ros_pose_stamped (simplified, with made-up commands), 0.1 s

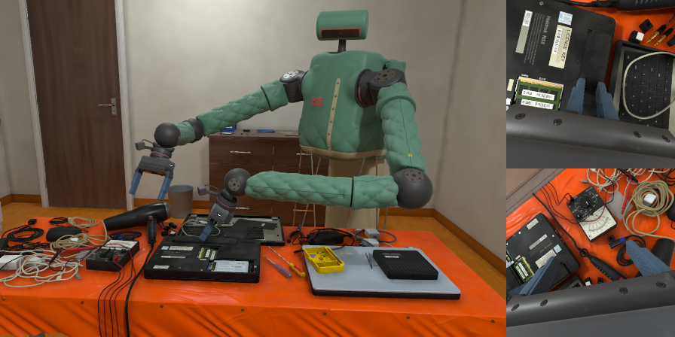R 944 -98 172, 49 18 -85, 35 -94 0, 110. L 831 57 50, 36 -37 -86, -71 -71 1, 19. Camera 1463 961 530, -66 -71 -23, -74 68 2
right_pose: {position: {x: 0.9442, y: -0.0985, z: 0.1719}, orientation: {x: -0.947, y: -0.169, z: -0.269, w: 0.047}}
right_gripper: {position: 0.1100}
left_pose: {position: {x: 0.8310, y: 0.0574, z: 0.0502}, orientation: {x: 0.891, y: -0.367, z: 0.246, w: 0.105}}
left_gripper: {position: 0.0194}

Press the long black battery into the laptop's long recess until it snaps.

right_pose: {position: {x: 0.9441, y: -0.0984, z: 0.1718}, orientation: {x: -0.947, y: -0.169, z: -0.268, w: 0.046}}
left_pose: {position: {x: 0.8307, y: 0.0563, z: 0.0383}, orientation: {x: 0.891, y: -0.367, z: 0.245, w: 0.105}}
left_gripper: {position: 0.0195}
